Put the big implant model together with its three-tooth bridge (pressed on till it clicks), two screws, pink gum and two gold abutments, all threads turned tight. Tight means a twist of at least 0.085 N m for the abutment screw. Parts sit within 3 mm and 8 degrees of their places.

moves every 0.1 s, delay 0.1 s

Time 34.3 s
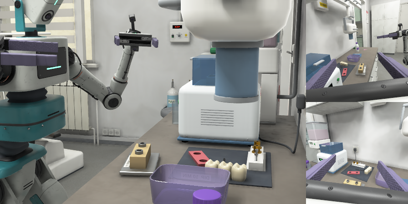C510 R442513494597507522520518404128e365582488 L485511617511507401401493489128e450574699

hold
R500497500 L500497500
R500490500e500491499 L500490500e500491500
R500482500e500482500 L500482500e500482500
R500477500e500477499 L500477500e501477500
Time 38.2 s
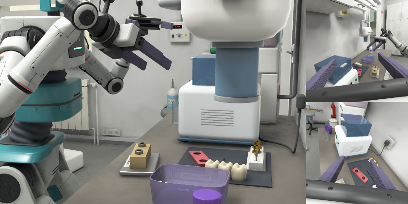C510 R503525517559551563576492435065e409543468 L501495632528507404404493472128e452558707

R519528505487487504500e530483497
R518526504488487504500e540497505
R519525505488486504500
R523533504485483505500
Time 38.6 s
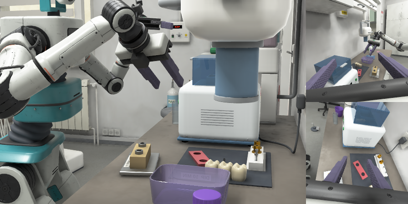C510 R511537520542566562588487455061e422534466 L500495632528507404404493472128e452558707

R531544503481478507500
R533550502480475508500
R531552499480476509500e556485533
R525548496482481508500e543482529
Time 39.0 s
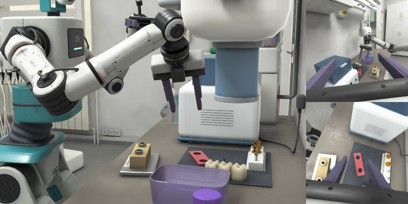C510 R524556521514584552599489490061e448534477 L501495632528507404404493472128e452558707

R518541495486486506500
R511535498491492503500
R506529502496497501500
R503520504
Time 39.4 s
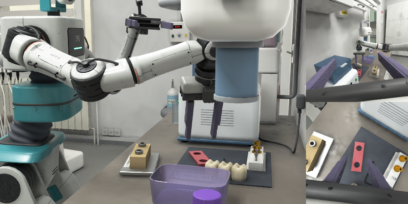C510 R532574520495594534599500514061e463529489 L501495632528507404404493472128e452558707

R501511504
R500505502
hold
hold
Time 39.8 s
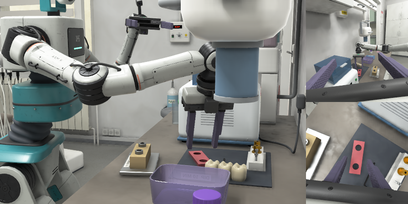C510 R533580521495594533599500515061e463531490 L500495632528507404404493472128e452558707

R500501500
R499506502
R499512505
R499516506500501499500
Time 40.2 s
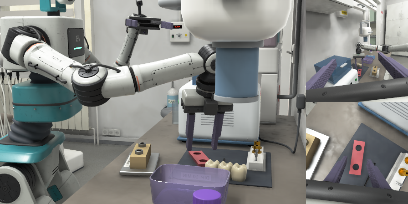C510 R532582522495594533599500515061e463532490 L500495632528507404404493472128e452558707

R500516506
R500514504
R499511504
hold
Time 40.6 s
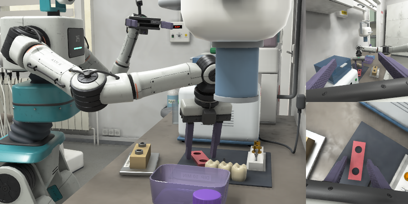C510 R532589524496594533599500514061e462535490 L500495632528507404404493472128e452558707

R500501500
hold
R500500500500500500473
hold
hold
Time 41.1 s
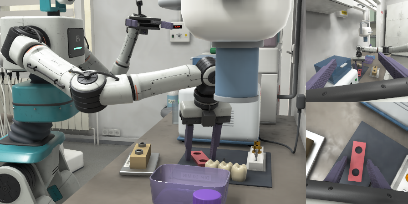C510 R532589525496594533599499514061e461536490 L500495632528507404404493472128e452558707

hold
hold
hold
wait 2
R500493500
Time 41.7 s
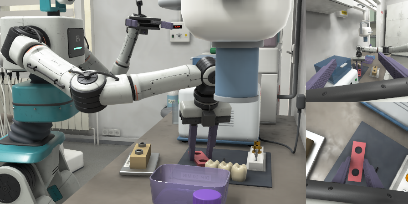C510 R532589525496594533599499514039e461536490 L500495632528507404404493472128e452558707

R500483500
R497469499
R491460498
R477466496500503500500
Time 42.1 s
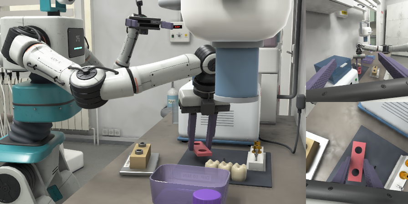C510 R531579524496594533599499514039e462533489 L501495632528507404404493472128e452558707

R463478492500507500500e470495469
R455488490501508501500e458495464
R451495490501508501500
R450497491501508501500
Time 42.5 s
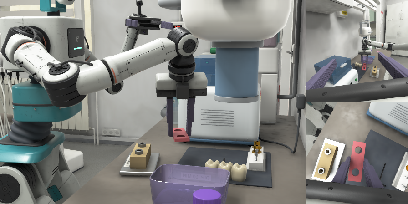C510 R515571520500594533600498504039e449530477 L500495632528507404404493472128e452558707

R451498491501508501500
R457500491501507501500
R465504493501506501500
R478511496
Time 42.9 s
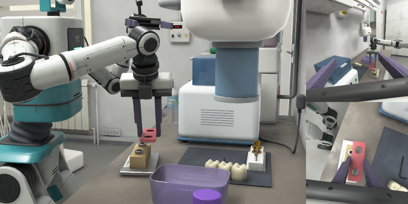C510 R495570516504594533600498492039e428526465 L500495632528507404404493472128e452558707

R490515498
R497512499500500501500
R500507499
R500503500
